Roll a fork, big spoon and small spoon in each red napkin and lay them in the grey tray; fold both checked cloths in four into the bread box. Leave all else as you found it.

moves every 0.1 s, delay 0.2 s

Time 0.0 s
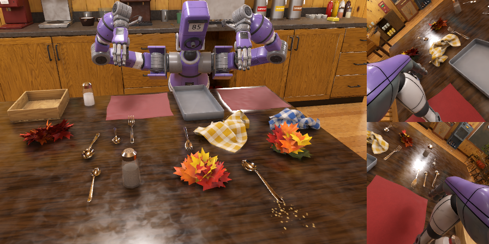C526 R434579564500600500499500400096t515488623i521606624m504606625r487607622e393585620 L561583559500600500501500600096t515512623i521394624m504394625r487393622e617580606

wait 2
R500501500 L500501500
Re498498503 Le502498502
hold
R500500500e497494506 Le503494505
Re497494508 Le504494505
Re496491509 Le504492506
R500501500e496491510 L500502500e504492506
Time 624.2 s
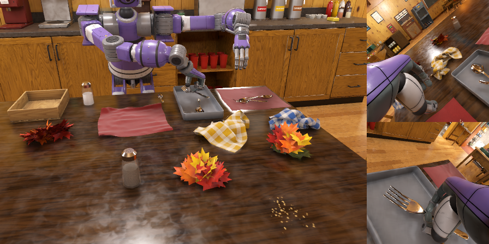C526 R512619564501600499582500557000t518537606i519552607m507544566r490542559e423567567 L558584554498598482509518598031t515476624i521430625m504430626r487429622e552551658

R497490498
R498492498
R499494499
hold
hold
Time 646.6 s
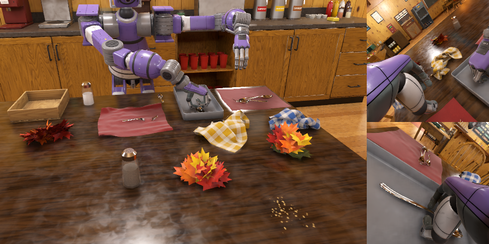C526 R517628539512599500599488505007t517531607i518563608m507543574r490540566e422572567 L558584554498598483509518598031t515476624i521430625m504430626r487429622e552551658

R499497500
R499498499
hold
hold
hold
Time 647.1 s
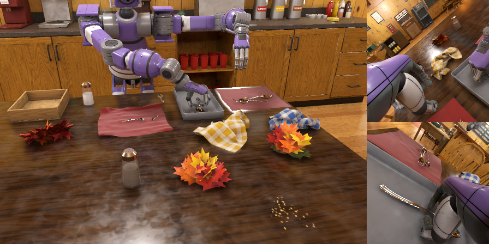C526 R517627539512599500599488505007t517531607i518563608m507543574r490540566e421571566 L558584554498598482509518598031t515476624i521430625m504430626r487429622e552551658

Rt500505500i500495500
hold
Ri501495500
Ri501495500
Rt500501500i501495500
Rt500501500i500495500
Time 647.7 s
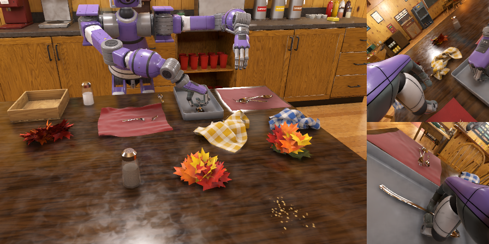C526 R517627539512599500599488505000t517536607i518558608m507543574r490540566e421571566 L558584554498598482509518598031t515476624i521430625m504430626r487429622e552551658

Rt500498499i500499499
Rt500501498i500498498m500500499r500500499
Rt501504497i501496497m500500497r500500497
Rt501506497i501495497
Rm500500497r500500497
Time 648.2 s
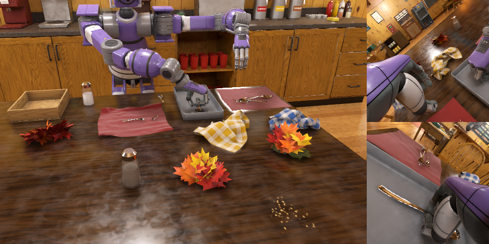C526 R517627539512599500599488505000t517535606i519554608m507543574r490541566e421571566 L558584554498598483509518598031t515476624i521430625m504430626r487429622e552551658

Rt501505498i501495498m500500497r500500497
Rm500500497
Rm500500497r500500497
Rt501506498m500500497r500500497
hold
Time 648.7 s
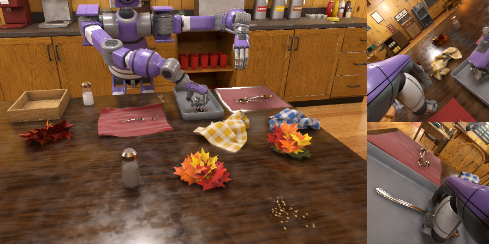C526 R517627539512599500599488505000t518537605i519552607m507543569r490541561e421571566 L558584554498598482509518598031t515476624i521430625m504430626r487429622e552551658

Ri501495498m500500497r500501497
hold
hold
R500500501m500501498r500501499
hold
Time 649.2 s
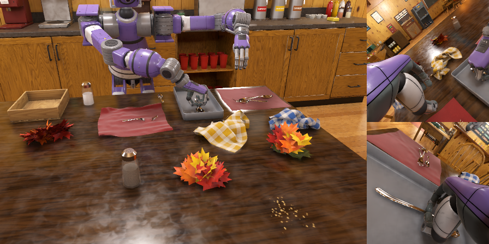C526 R517627539512599500599488505000t518537606i520553608m507543565r490542557e421571566 L558584554498598482509518598031t515476624i521430625m504430626r487429622e552551658

R500498500t500503499i500497499m500501499
R500497500m500500502r500500501
R500496500
R500495500t500503499i500496498m500500503r500499503
R500494499
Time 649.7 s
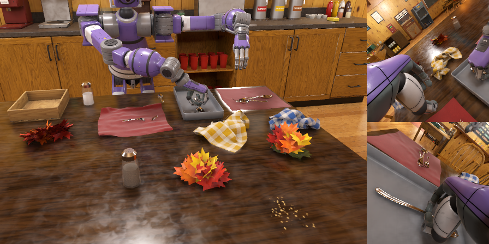C526 R517626539512599500599488505000t518538606i520552608m507544564r490542557e421571566 L558584554498598483509518598031t515476624i521430625m504430626r487429622e552551658

R500494500
R500494500
R500494500
R500493500
R498492500
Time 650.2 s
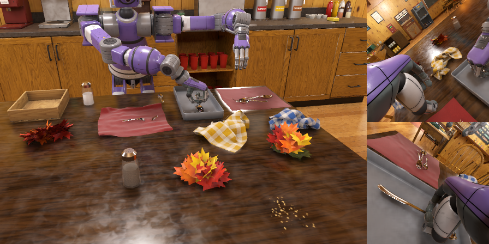C526 R517623539512599500599488505000t517538606i519552608m507544566r490541559e420569565 L558584554498598482509518598031t515476624i521430625m504430626r487429622e552551658

R497490499
R496489499
R495488499
R493488499
R492489499500501500500
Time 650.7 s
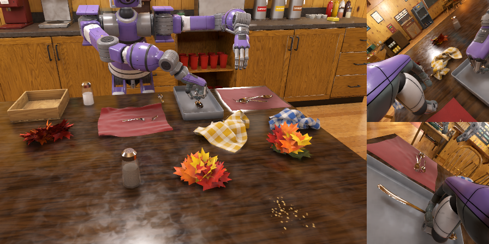C526 R515618539512599500599488505000t517538606i519552608m507544566r490541559e418567563 L558584554498598482509518598031t515476624i521430625m504430626r487429622e552551658

R491490498500502500500
R488492496500504500500e486490490
R484494494501507501500
R480498493501509501500
R478499493500510500500t501503499i501495497m500500501
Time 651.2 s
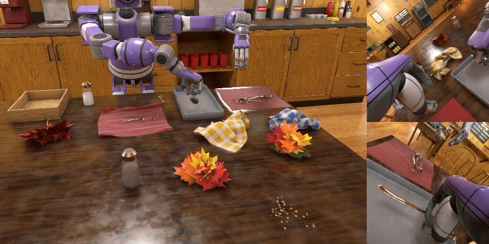C526 R510613538512599500599488500000t517538606i519552608m507544566r490541559e412563559 L558584554498598482509518598031t515476624i521430625m504430626r487429622e552551658

R477500493500511500500
R476500493500512501500
R476500492500512501500
R476500492500511500500e477489494
R476500492501511500500
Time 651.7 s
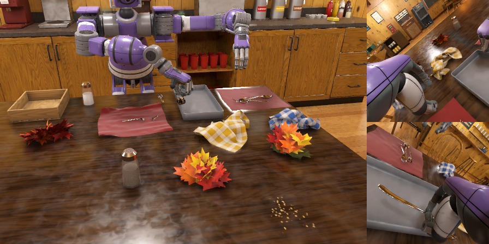C526 R498612534511599497597489480000t517538606i519552608m507544567r490541559e398559554 L558584554498598482509518598031t515476624i521430625m504430626r487429622e552551658

R477499492501512501500
R477500492500512501500
R477500492500512501500
R476501492500512501500
R477502492500512500500
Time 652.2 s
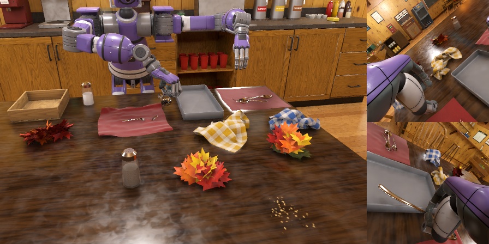C526 R486612530510599496591489460000t517538606i519552608m507544567r490541559e387555552 L558584554498598482509518598031t515476624i521430625m504430626r487429622e552551658

R478503491500512500500
R479503491500512501500e486499500
R480504491500513501500e489499500
R480504492500513501500e487501501
R480505492501513500500e488503501
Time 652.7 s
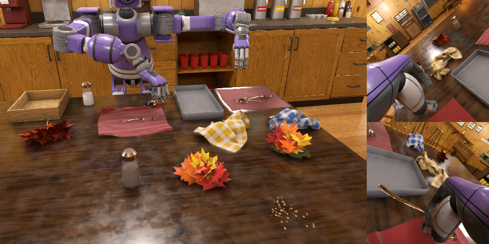C526 R474613525508599494580490441000t517538606i519552608m507544567r490541559e377555552 L558584554498598483509518598031t515476624i521430625m504430626r487429622e552551658

R480504492500513500500
R480506491500513501500
R481505491500513501500
R480505491500513500500
R480504492500513500500
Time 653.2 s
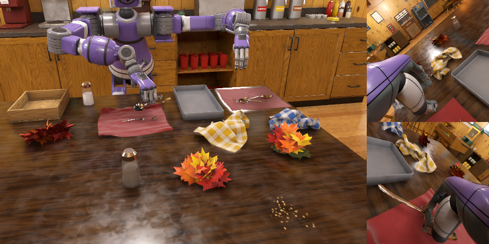C526 R463616521506600492563491423000t517538606i519552608m507544567r490541559e371556552 L558584554498598482509518598031t515476624i521430625m504430626r487429622e552551658

R480505491500513501500
R480505491501513501500e494501501
R480505491501513500500e493500501
R480505491500513500500e494501501
R483505493500512501500
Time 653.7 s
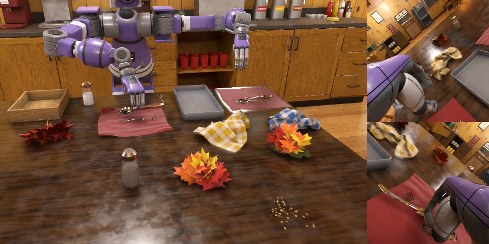C526 R452618516504600492543491410000t517538606i519552608m507544567r490541559e366559553 L558584554498598483509518598031t515476624i521430625m504430626r487429622e552551658

R485503493500510501500
R489502495500507500500
R493501497500505500500
R497501499
hold
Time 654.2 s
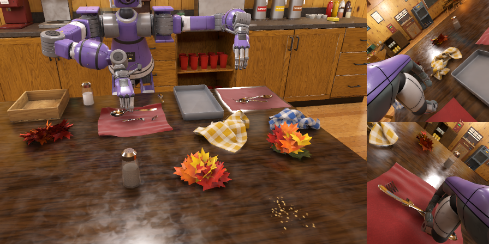C526 R444621513502600492527492404000t517538606i519552608m507544567r490541559e363560554 L558584554498598482509518598031t515476624i521430625m504430626r487429622e552551658

hold
hold
R500499502 L498500499500501500500t500495500i500505500m500506500r500506500
R499498505 L495501497500503500500
R498497510501501500500 L490501493500506500500i500505500m500506500r500506500
R497497515 L486501491500508500500t500496500i500505500m500506499r500505500
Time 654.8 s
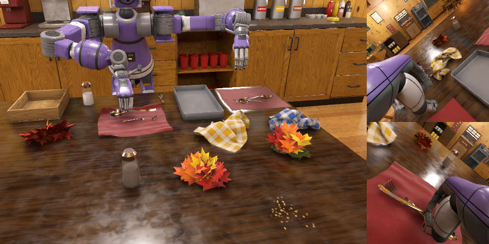C526 R444621513502600492525492404000t517538606i519552608m507544567r490541559e363560554 L557584553498598482510518598027t515474624i521433625m504433626r487432622e552551658

R497496518502501501500 L482502489500510500500i500505500
R496496520503501501500e498494500 L479502487500511500500t500497500
R496496521503501501500 L479502486500511500500t500501500i500501500m500500501
R496496523 L479502486500512500500t500495499i500503499m500502500
R496495522502501501500 L479503487500512500500t500499500i499500500m500500501
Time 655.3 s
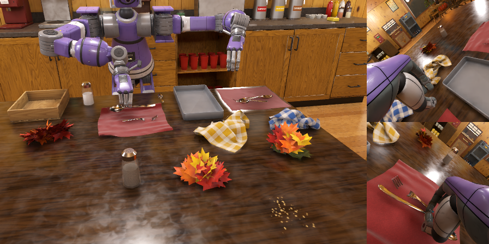C526 R442619522501600495524495403000t517538606i519552608m507544567r490541559e361559554 L548585548495598483526518595014t515469624i521440625m504440625r487439622e553551652

R496496522503501501500 L478503486500512500500t500497499i500502499m500501499
R496496522503501501500 L478503485500512500500t500492498i500504499m500502499
R496498522 L477504484500512500500t500500501i500499501m500499500
R496499522e499497500 L476505483500511500500i500498501
R496501522501500500500 L476506482500511500500
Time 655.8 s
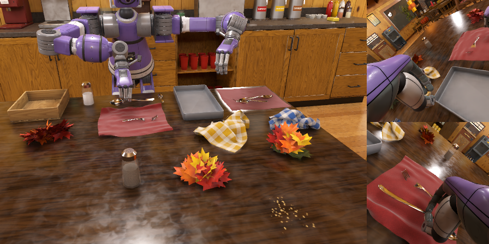C526 R440616534500600499522499403000t517538606i519552608m507544567r490541559e359558554 L537586540492598485546517587006t515463623i521443624m504441625r487439622e553552642

R496502522 L474507481500511500500i500499500
R496503522 L473508480499511500500e495501472
R496503522 L473509479499511500500e494499473
R496503523 L473509479500511500500e492502472
R496504522 L473509480500510500500
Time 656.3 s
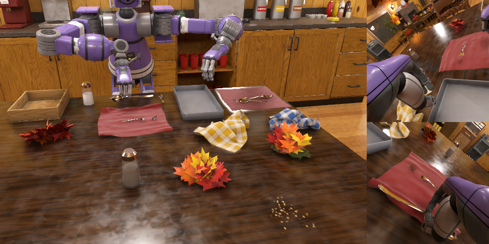C526 R438617546500600499522499402000t517538606i519552608m507544567r490541559e359559555 L523590531489598486563518575012t515467625i521440626m504440625r487439622e551553628

R496503522 L473508480500510500500
R496504522 L474509480500511500500
R497504520e506504499 L475508480500511500500
R497505516e505502499 L475509482500510500500
R498506512 L477509484499510500500
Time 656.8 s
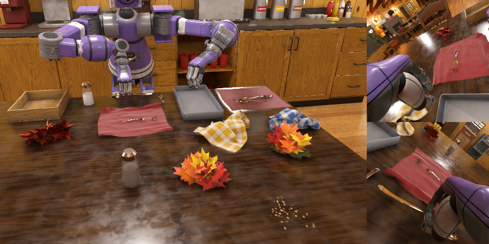C526 R436619556500600499522499402000t517538606i519552608m507544567r490541559e360562555 L510594521487598489576517563012t515467625i521440626m504440625r487439622e546555612

R499507508 L479509487499510500500
R499509505501500501500 L481509489500510500500
R499509502 L482510490500510500500
R500509501 L483510490500509500500
R500508501 L484508491500508500500
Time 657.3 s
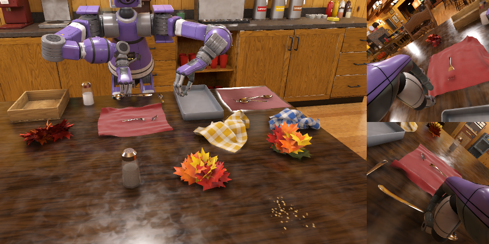C526 R435623562499600500522500402000t517538606i519552608m507544567r490541559e362564554 L497599513484598492587518546012t515467625i521440626m504440625r487439622e537559599

R500507502 L486507492500507500500e486500485
R500504501 L490505495500505500500
R500503500 L494503496500503500500
hold
hold
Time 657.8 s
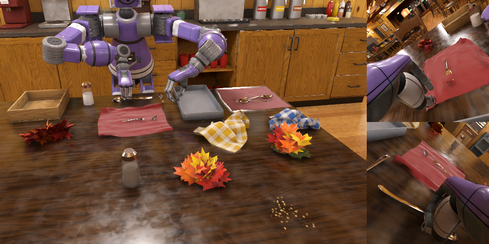C526 R435626563499600500522500403000t517538606i519552608m507544567r490541559e363567555 L490603509483598494592518534012t515467625i521440626m504440625r487439622e530560590

hold
Rt501501500i501497498
Rt500500499i500499500
Rt500499500i500501500
Rt500498500i500502500
Rt500497500i500503500
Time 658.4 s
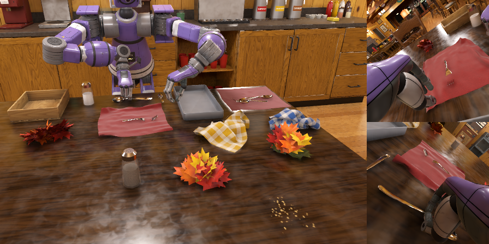C526 R435627563499600500522500403000t518538606i519551609m507544567r490541559e362567555 L490603509483598494592518534012t515467625i521440626m504440625r487439622e529560589

Rt500497500i499503500
Rt499492500i498511499m500499503r500499503
Rt500493500m500499505r500499505
Rm500499504r500499505
Rt501500500i500502500m499500504
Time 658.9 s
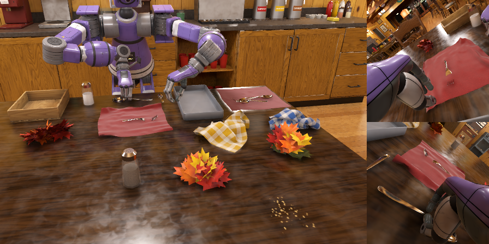C526 R435627563499600500522500403002t517533606i518557608m507544568r490541560e362567555 L490603509483598494592518534012t515467625i521440626m504440625r487439622e529560589

Rr500500502
hold
Rt500501500r500500501
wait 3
R500498500 L499501500500501500500
R500496500 L498502500500502500500
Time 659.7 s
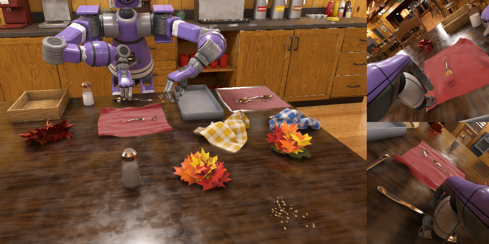C526 R435627563499600500522500402009t518530606i518564608m506543574r490540566e362567555 L490603509483598494592518534012t515467625i521440626m504440625r487439622e529560589

R500493500 L497502499500502500500
R500490500 L496503499500503500500
R500488500 L495504499500504500500
R501487498 L493505499500504500500
R502487491500501500500e500489499 L493506498500503500500
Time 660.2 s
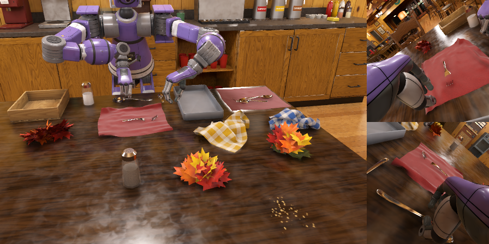C526 R435623563499600500522500402009t518530606i518564608m506543574r490540566e362566555 L488604509483598495594518530012t515467625i521440626m504440625r487439622e527561588

R504489484e499487499 L493507498500503500500
R506492477500501500500e497489499 L493508498
R508493470e497492500 L492509497
R509494466500501500500e498493500 L492509497
R510495463e501494500 L492509497
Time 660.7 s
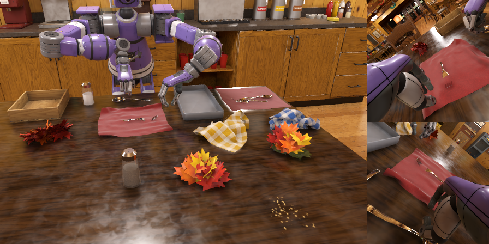C526 R437618555499600500521500402009t518530606i518564608m506543574r490540566e362560554 L484608508482598496595518526012t515467625i521440626m504440625r487439622e524562585

R510496463500502499500e502495499 L492510498
R509495464e504495499 L492509498
R509495465499501500500e505495498 L492509497
R509496464499501500500 L492509497
R509499467 L493510498
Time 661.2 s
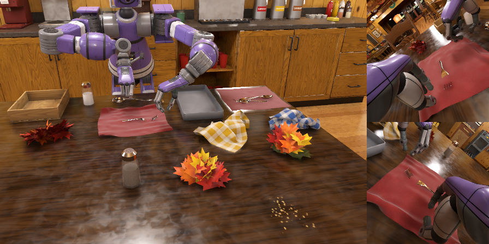C526 R442615536499600501518501402009t518530606i518564608m506543574r490540566e362557554 L480613506482598496595518526012t515467625i521440626m504440625r487439622e521565584

R508501470499501499500 L494509498
R507503475 L494509498
R506506478 L495508499
R505508480500500500500e508501499 L496508499
R504508481 L497508499
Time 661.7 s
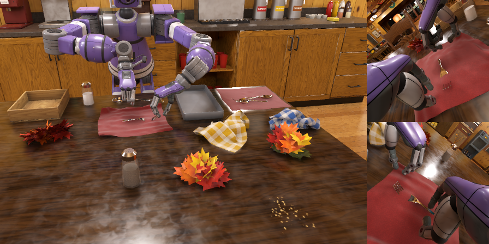C526 R446615520500600500517500401009t518530606i518564608m506543574r490540566e366557553 L476618505482598496595518525012t515467625i521440626m504440625r487439622e519567582

R504507482 L496508500
R503507486 L497507500
R503505490 L497505500
R502503494
R501501497 L499501500
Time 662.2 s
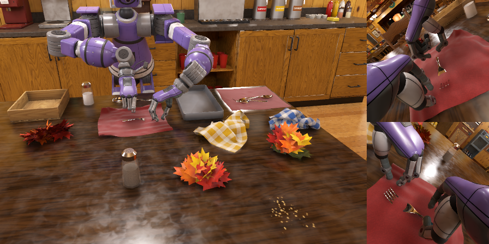C526 R448619511499600500517501401009t518530606i518564608m506543574r490540566e370559552 L475622505482598496595518526012t515467625i521440626m504440625r487439622e517569582

hold
hold
hold
R500501500 L501500500500500499500
R500502500 L501501500500500498500
R500505500 L501501500501500496500
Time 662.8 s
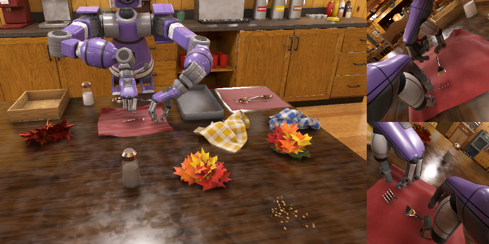C526 R449620510499600500517500401009t518530606i518564608m506543574r490540566e371560552 L474622505483598496595518526012t515467625i521440626m504440625r487439622e517570581

R500506501 L500502500501500495500
R500508501 L500502501501500494500
R501509501 L501503501502500494500
R501509501 L502503501502500494500
R500507501 L501502500501501494500
